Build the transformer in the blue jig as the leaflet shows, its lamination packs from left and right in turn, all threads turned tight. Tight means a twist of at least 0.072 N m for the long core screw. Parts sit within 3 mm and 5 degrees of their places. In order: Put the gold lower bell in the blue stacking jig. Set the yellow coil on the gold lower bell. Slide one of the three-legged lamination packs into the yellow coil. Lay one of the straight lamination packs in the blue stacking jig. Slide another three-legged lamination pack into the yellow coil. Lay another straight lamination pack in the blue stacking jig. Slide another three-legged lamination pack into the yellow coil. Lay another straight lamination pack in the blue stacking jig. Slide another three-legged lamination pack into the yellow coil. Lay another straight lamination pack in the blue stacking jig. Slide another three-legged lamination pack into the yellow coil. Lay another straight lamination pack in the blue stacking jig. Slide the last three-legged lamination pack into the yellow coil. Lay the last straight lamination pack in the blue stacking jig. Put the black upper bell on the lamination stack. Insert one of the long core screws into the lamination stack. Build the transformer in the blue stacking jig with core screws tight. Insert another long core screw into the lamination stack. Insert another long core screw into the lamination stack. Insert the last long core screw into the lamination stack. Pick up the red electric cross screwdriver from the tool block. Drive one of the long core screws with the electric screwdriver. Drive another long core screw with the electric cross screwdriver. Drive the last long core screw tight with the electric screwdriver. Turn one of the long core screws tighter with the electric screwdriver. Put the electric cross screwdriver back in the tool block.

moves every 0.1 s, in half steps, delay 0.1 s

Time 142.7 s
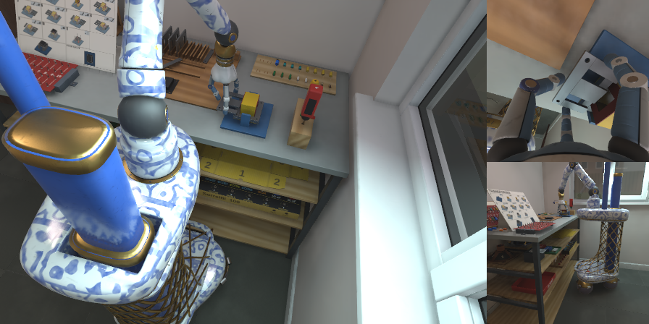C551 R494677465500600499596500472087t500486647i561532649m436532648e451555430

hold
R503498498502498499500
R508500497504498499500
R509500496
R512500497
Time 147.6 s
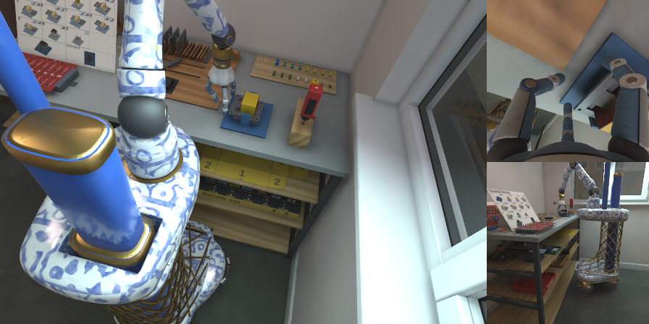C551 R492678464500600500597500478077t500486647i556532649m447531649e451554429

Ri494497499m506497499
Ri494497499m506497499
Ri494497499m505497499
Ri494497499
Ri495497499
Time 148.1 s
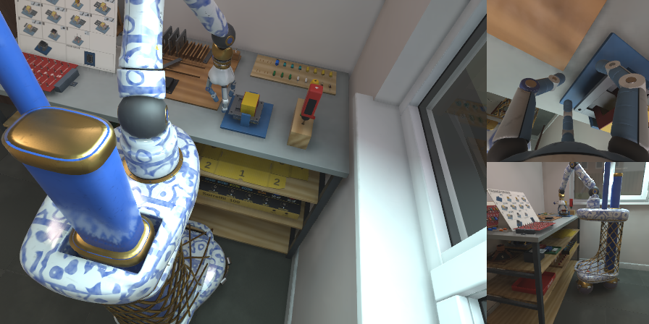C551 R492678464500600500597500478064t500486647i547527648m455526647e451554429

R502500499
R511500495
R521500491
R528498491
R529498493
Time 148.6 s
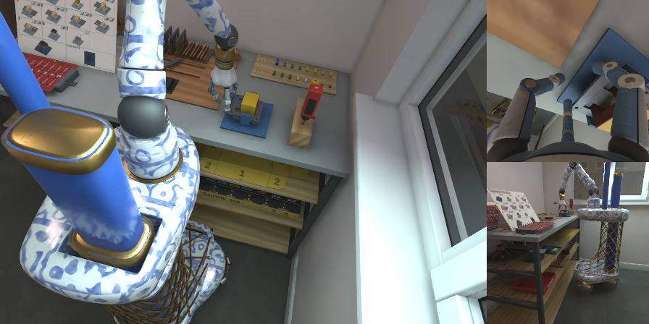C551 R496678463500600500597500478061t500486647i544525647m456525647e454554429

R526500495
R517500496i500501499m501500499
R509500496
Ri501502499
hold
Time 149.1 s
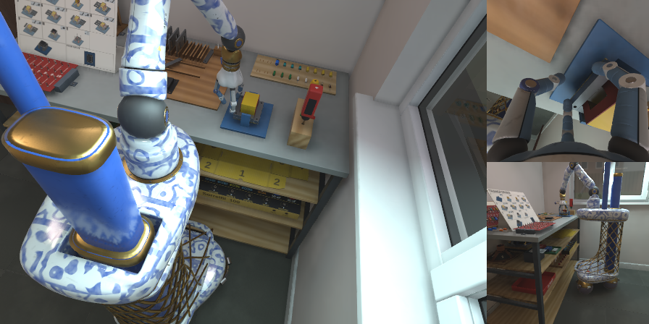C551 R500678462500600500597500478060t500486647i544525646m457525646e456555430

Ri501503500m499501500
R498496501t500487501i485491501m513493501
R497482502t500477500i487492501m508495501
R493468504t500473500i496497500m501499500
R485464510500502500500t500474500i509505500m491505500
R477468520499504503500t500478500i516509500m487508500
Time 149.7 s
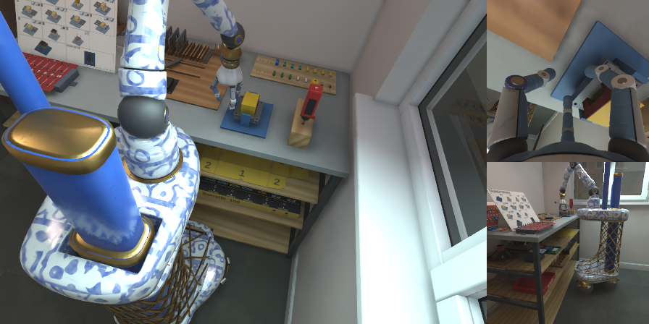C551 R499674463500600500597500477065t500461647i535520647m463521647e454552427

R460482541502508506500t500480500i518510500m485509500
R443496562504514507500t500482499i517510499m484509499
R425502578506518508500t500485499i514508499m486508499
R414502588504518509500
R410502593505518511500
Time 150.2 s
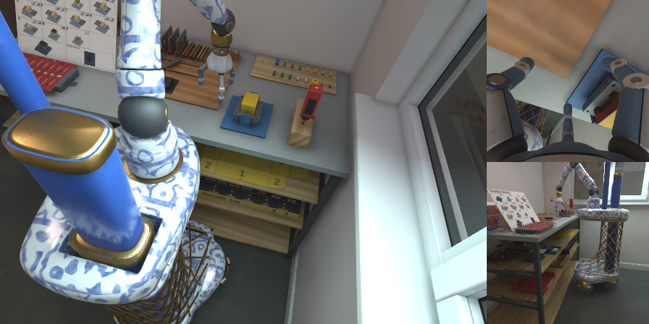C551 R485671477495600503594506467121t500431647i559534647m441534647e447555430

R409504594507520510500m499501500
R409504594508520512500
R409502594508520512500e463534531
R411502594508520512500
R409502594508520512500
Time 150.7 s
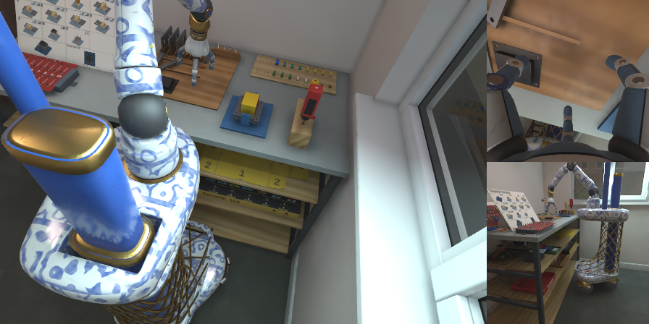C551 R464671499488599508587514453126t500429646i561535646m439536646e439562437

R410504593508520512500
R412502592507520510500
R416502587507520510500
R423502580507518510500
R441502560506514508500
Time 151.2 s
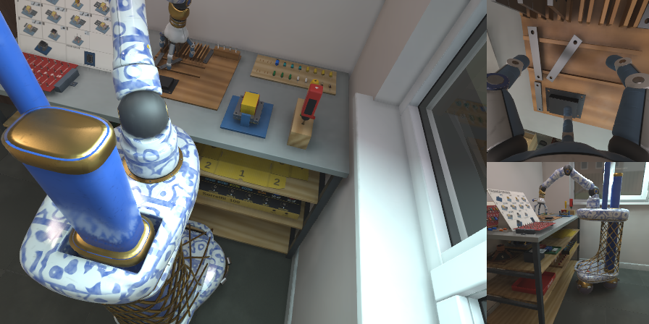C551 R440672523482597515576524439126t500429646i561535646m439536646e431574445

R464500540504508507500
R483500521
R496500508503502501500
hold
hold
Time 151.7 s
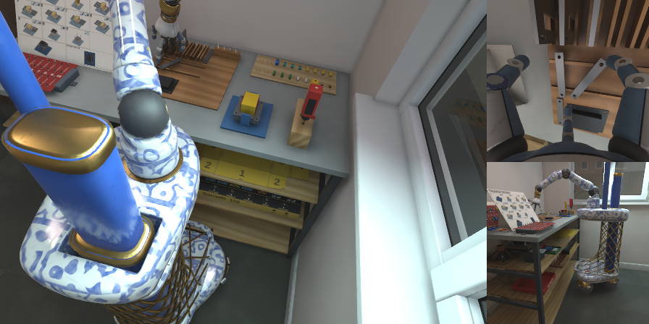C551 R431673533479596519570528434126t500429646i561535646m439536646e429580448

R501508497
R501518494501500502500
R501526494
R502530496
R501526497
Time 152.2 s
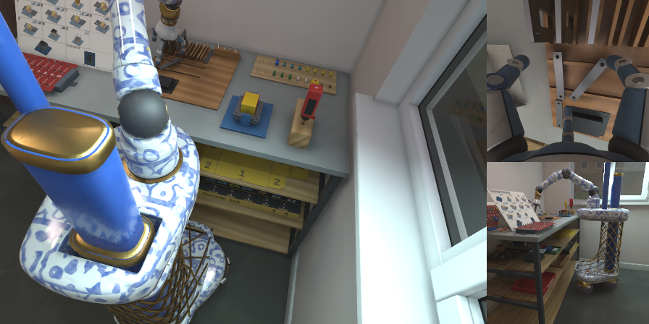C551 R431677532478596520570529435126t500429646i561535646m439536646e430581449

R499518498
R500508500503500501500
hold
hold
Ri491495500m508495500
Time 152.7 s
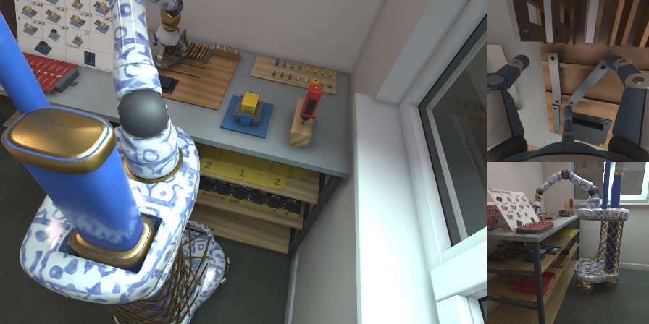C551 R431680532478595521570530435126t500429646i561535646m439536646e430582449

Ri485492502m514492502
Ri486492501m514492501
Ri483491501m517491501
Rm517493501
R500498500i482495501m517495501
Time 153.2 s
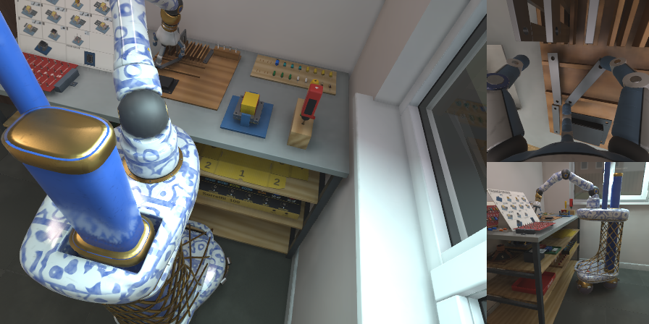C551 R431680532478595521570530435115t500429646i556528647m443528647e430582449

Ri483498500m517498500
hold
hold
R500482500
R500466500
R502452496
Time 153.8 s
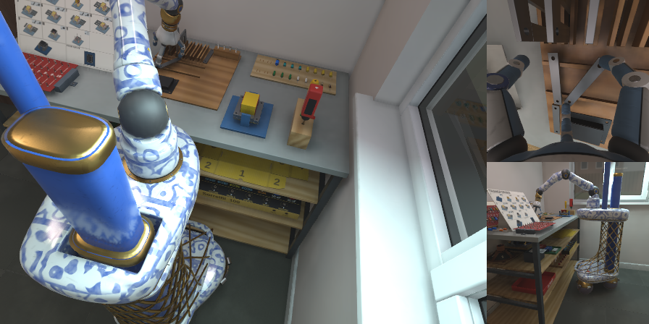C551 R431679532478595521570530435115t500429646i556527647m443528647e430581449

R507450493499498498500
R526462481499496498500
R546476465500492500500e515468483
R572484445498490501500
R589482432498486501500
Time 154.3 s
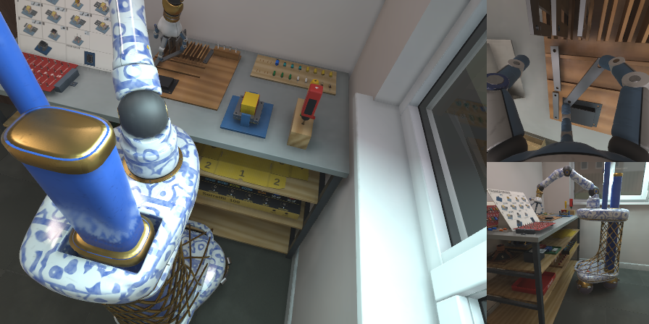C551 R436669528478595520572530437115t500429646i556527647m443528647e431574445

R601482424500484500500
R603482420500484500500
R602482418499484498500
R605480419497484499500
R606480418497484499500
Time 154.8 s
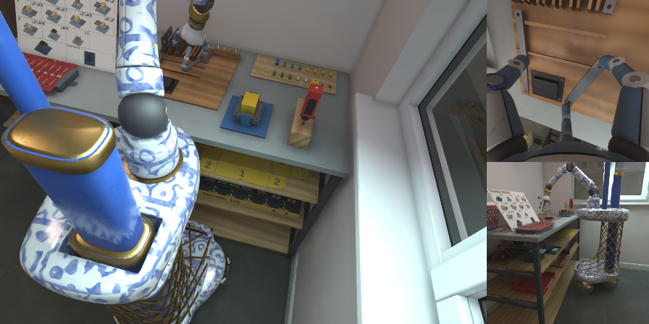C551 R463664506475595517580530448115t500429646i556527647m443528647e447560435

R605482419497484499500
R605482419499482498500
R605482419499482498500
R606482418497484499500e544492483
R605480419497484499500
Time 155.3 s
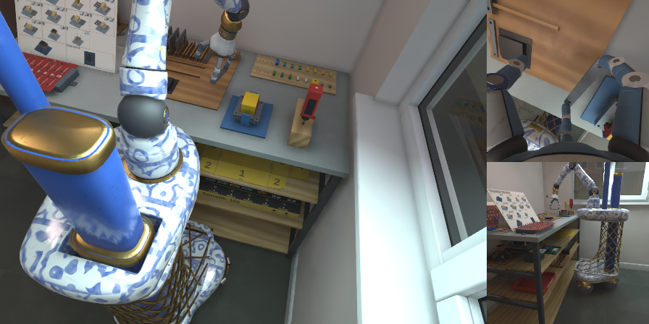C551 R490660485473595513587530461115t500429646i556527647m443528647e460555429

R603482420497484499500
R605482419499484498500
R598484423500484500500
R590486429500486500500
R569498445497490499500
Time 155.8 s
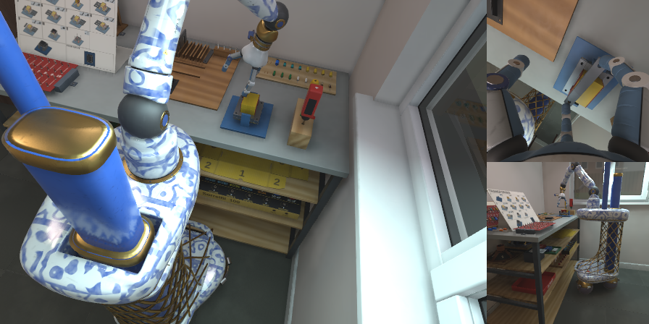C551 R516655464471595509592530474115t500429646i556528647m443528647e473555425

R547514462497492499500
R527544480
R512566492
R502566499
R500550500
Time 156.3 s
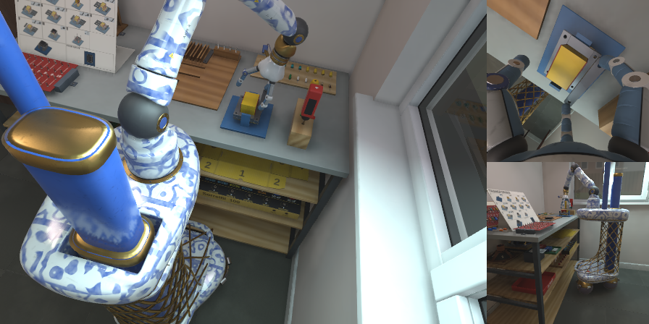C551 R525665457470595506593530478115t500429646i556528647m443528647e481561428

R500526500
hold
hold
hold
R496508501502500499500
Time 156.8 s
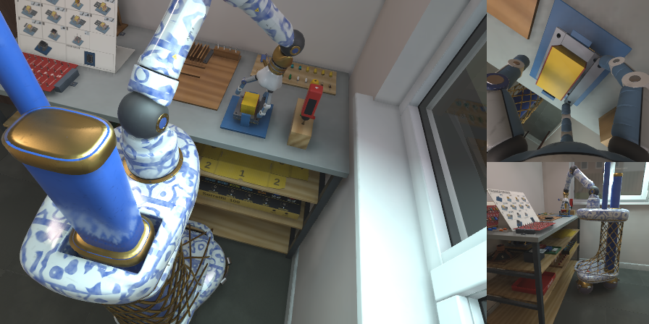C551 R525670457471595507593530478115t500429646i556528647m443528647e482562429

R492516503
R492516503
R496510501
R497504499
R498502501
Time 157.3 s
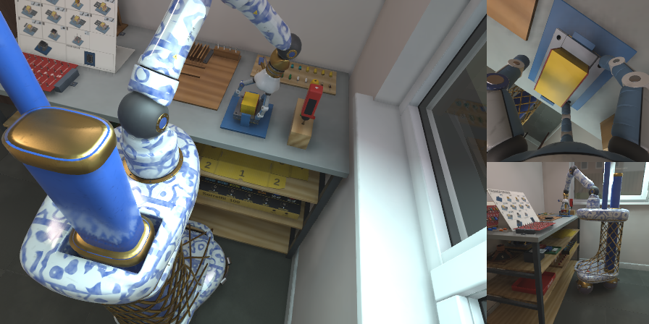C551 R523673458471595507593530478115t500429646i556528647m443528647e482563430

R497500502
R496500501
hold
hold
hold
hold
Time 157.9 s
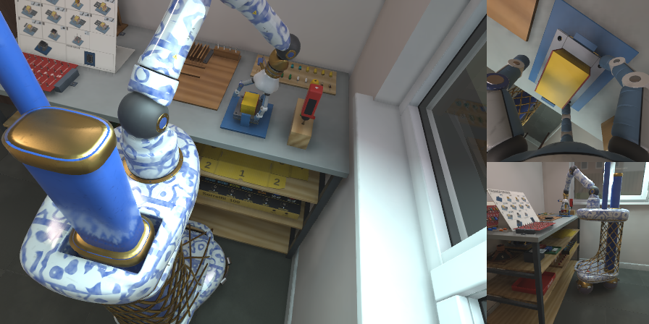C551 R523673458471595507593530478115t500429646i556528647m443528647e481563430

R500500500
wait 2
Ri507504500m493504500
Ri508504500m492504500
Ri509505499m491505499
Ri507503499m491505498
Ri502503499m497504499
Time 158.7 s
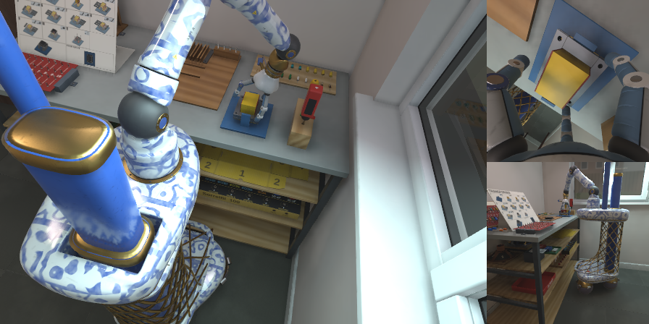C551 R523673458471595507593530478129t500429646i564533647m434533647e481563430

Ri499503500m501502500
R500500500m504501501
hold
hold
hold
R500482500t500505500i495498500m504498500
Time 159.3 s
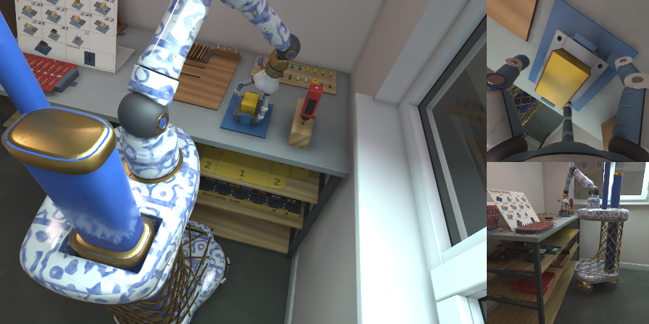C551 R523673458471595507593530478129t500429646i564536647m436536647e481563430

R498462501t500510500i490495500m509495500
R498442501t500510500i490495500m510495500e477476487
R497434502t500507500i490495500m510495500
R486440519502500499500t500505500i490494500m510495500
R472456538505500497500t500504500i490494500m510495500
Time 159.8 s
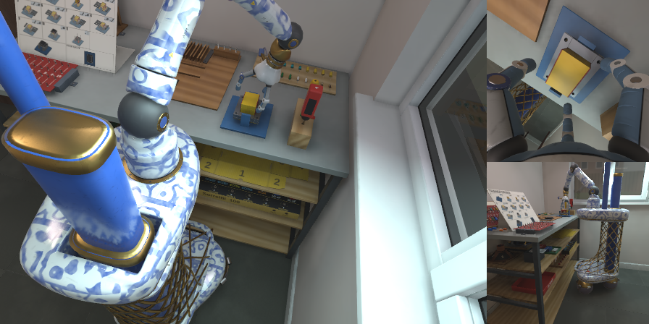C551 R522661459472596508593529478103t500440646i551530647m448530647e476557426

R450476562510502493500t500505500i490494500m510494500
R434492582513504494500t500507500i490494500m510494500
R425500593514504493500t500508500i490494500m510494500
R422506597516504492500t500508500i490494500m510494500
R422506600518504491500t500509500i489494500m511494500
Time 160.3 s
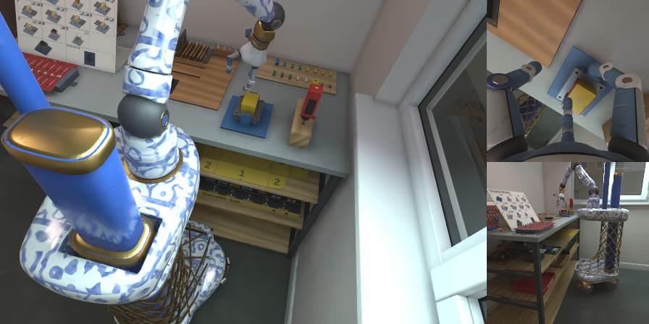C551 R507657478477596517594526478074t500450646i536521647m463521647e465554426

R420506601516504492500t500512500i489494500m511494500
R421508598516504492500t500512500i489494500m511493500
R419508599518504491500t500512500i490494500m511494500
R422508600518504491500t500512500i495497499m505497499
R422508600518504491500t500512500i496498499m504498499
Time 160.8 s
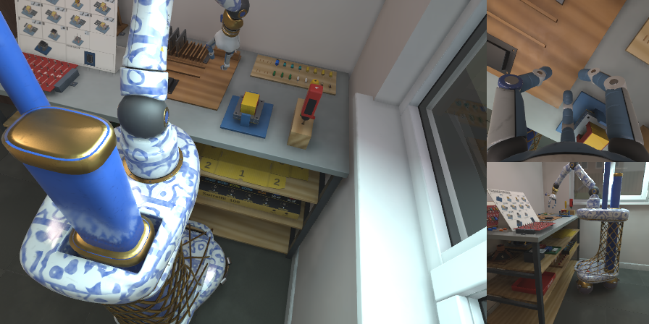C551 R489659501485594530595522478041t500465646i522513647m478513647e457555430

R420508601518504491500t500502500i496498499m504497499
R421508598516504492500t500508497i485492494m515491494
R422508600516504492500t500504500i500500501m501500500e444538535
R422508600518504491500t500507498i495497497m505497497
R422508600518504491500t500513495i488493493m512493493
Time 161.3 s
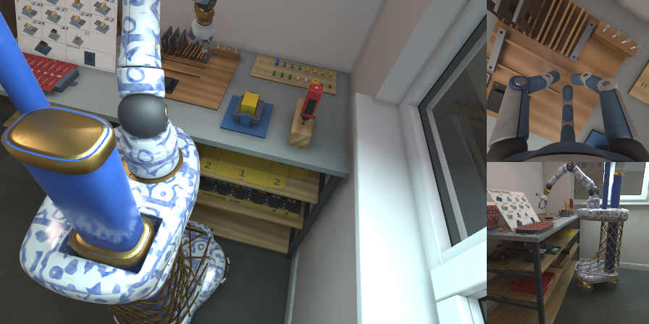C551 R467661530495590544596517478018t500479646i513508645m487507644e441565440

R424508598518504491500t500500501i505503502m495503502
R427508593516504492500
R435506583516504492500
R450504562513502494500
R465504542509502496500
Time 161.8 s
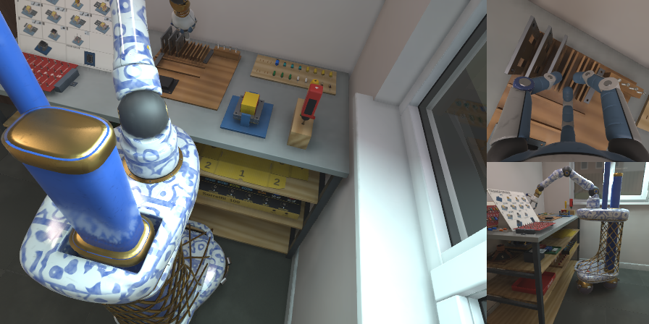C551 R449663554503583555596513476024t500480646i517510646m483510646e429579447

R485502522
hold
hold
hold
hold
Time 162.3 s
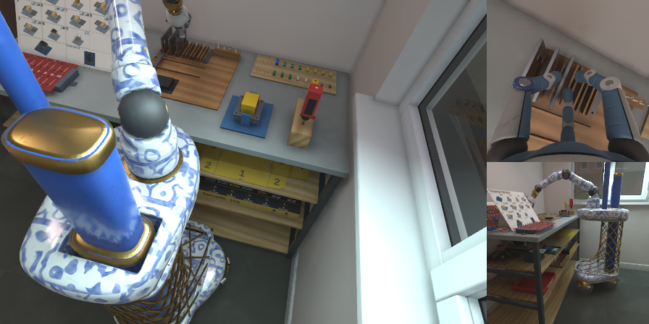C551 R446663558504582557596512476026t500479646i518511647m482510646e427582448

hold
R500512500502498499500
R500526500
R500536500
R500536500
R499532498
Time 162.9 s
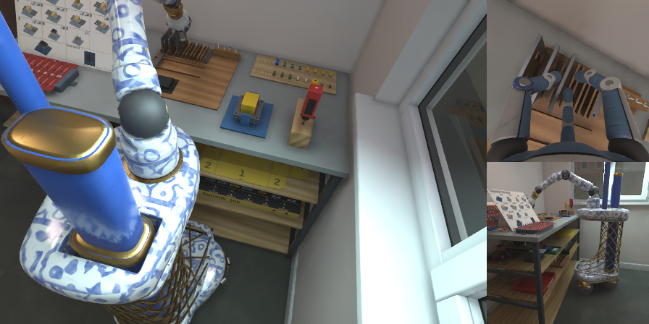C551 R446669558504581558596512477026t500479646i518511647m482510646e428584450

R500522500
R502512499
hold
hold
hold
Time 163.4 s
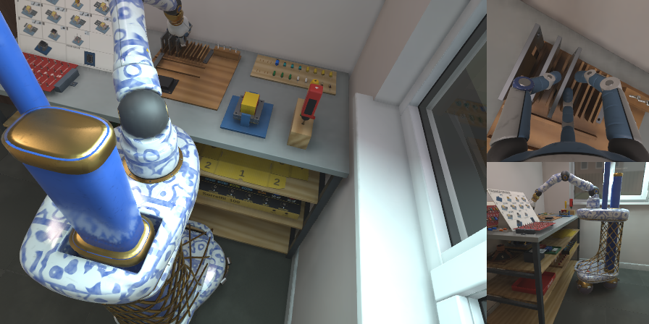C551 R446673558504581558597512477026t500479646i518511647m482510646e428586451

Rt500505500i496497500m504498500
hold
Rt500505500i496497500m504498500
Rt500505500i495497500m504498500
Rt500505500i495498500m504498500
R500500500t500499500i495497500m504497500
